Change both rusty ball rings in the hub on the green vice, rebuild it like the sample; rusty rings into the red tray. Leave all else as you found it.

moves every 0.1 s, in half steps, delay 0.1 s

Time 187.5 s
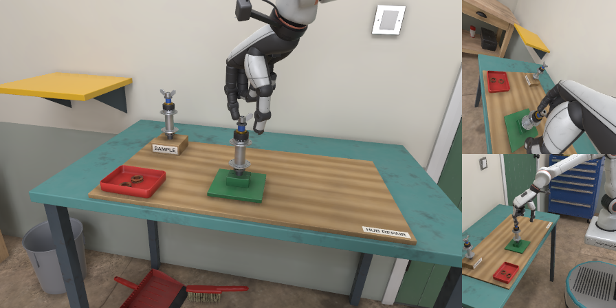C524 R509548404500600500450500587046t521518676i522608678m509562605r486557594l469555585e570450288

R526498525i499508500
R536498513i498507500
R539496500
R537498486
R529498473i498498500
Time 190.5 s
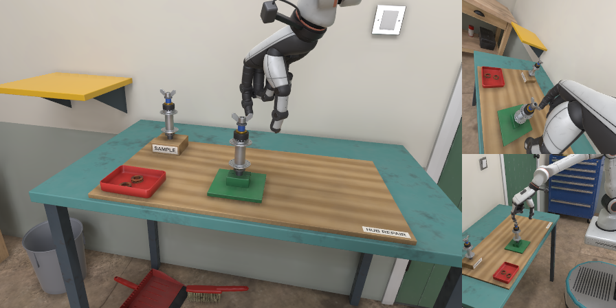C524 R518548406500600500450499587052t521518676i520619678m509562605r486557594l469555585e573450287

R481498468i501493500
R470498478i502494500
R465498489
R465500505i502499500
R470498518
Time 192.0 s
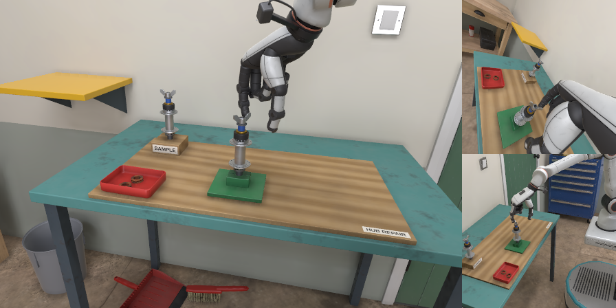C524 R517549407500600500450500587053t521518676i521622678m509562605r486557594l469555585e572450289

R494498463i499492499
R481498468i500491500
R470498478i502492500
R465500489
R465500505
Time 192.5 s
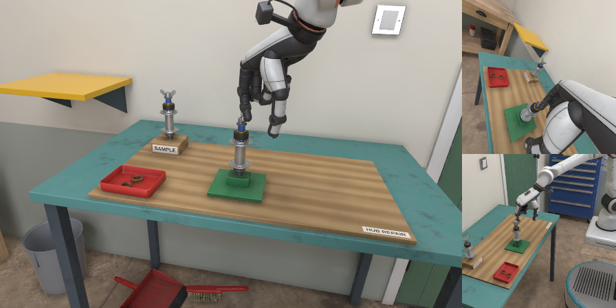C524 R514549399500600501451500587048t521518676i520612677m509562605r486557594l469555585e573449283

R469500517i502501501
R482500527
R494498534i501505501
R510498533i500506501
R523498527i500508500
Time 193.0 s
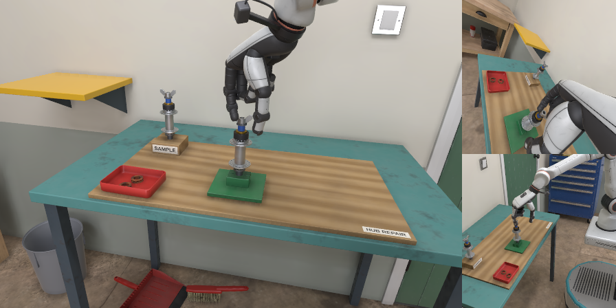C524 R509549405500600500450500587046t521518676i523609678m509562605r486557594l469555585e570451289

R534498517i499507500
R539498506
R539498491i498502500
R533498479
R523498482i498496500
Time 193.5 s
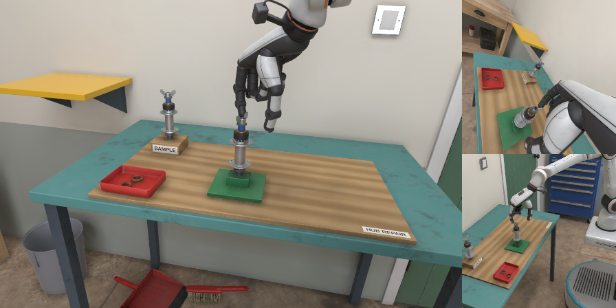C524 R516549408500600500450500586053t521518676i522622678m509562605r486557594l469555585e572450289

Ri498492500
Ri499489500
Ri499487500
Ri500487499
Ri500487499
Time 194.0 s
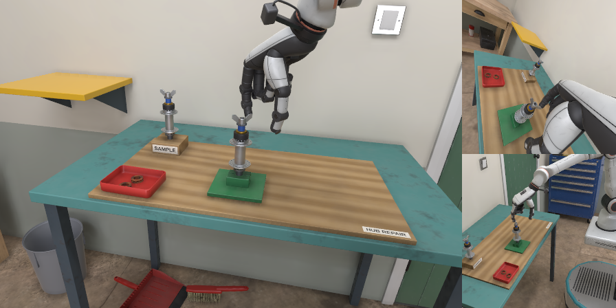C524 R518549407500600500450500587053t521518676i520622678m509562605r486557594l469555585e572450288

Rt500493501i501495500
R499494502t500488501i501503501
R495486507i501504501
R496470505i501506500
R502454496i500506500
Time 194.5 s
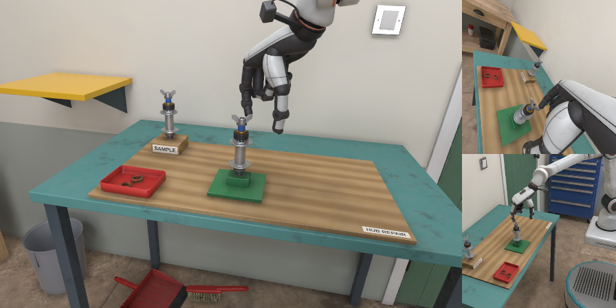C524 R518548408500600500450500587063t521507677i521621679m509562605r486557594l469555585e572450289

R513438486i500504500
R521430476i500502500
R527428473
R528434471
R521450476
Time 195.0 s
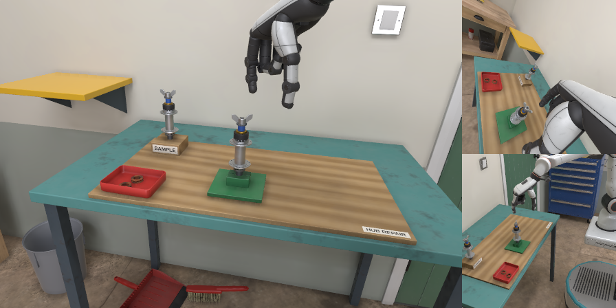C524 R522530403500600501450499587068t521505677i521627678m509562605r486557594l469555585e576448279

R516466483
R510484491
hold
hold
hold
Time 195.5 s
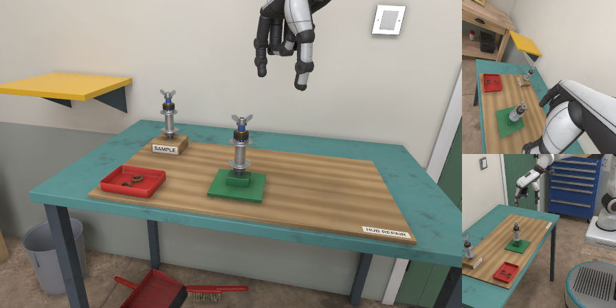C524 R524524401500600500450500587068t521505677i521627678m509562605r486557594l469555585e577448276

R501498498
hold
hold
hold
hold
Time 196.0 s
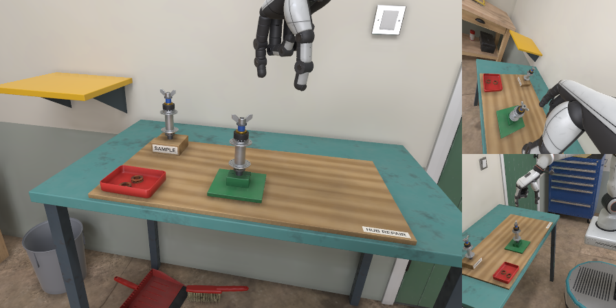C524 R524524401500600500450500587068t521505677i521627678m509562605r486557594l469555585e577448276

hold
hold
hold
hold
hold
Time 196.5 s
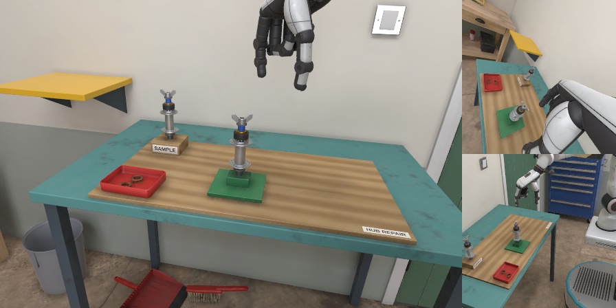C524 R524524401500600500450500587068t521505677i521627678m509562605r486557594l469555585e577448276

done
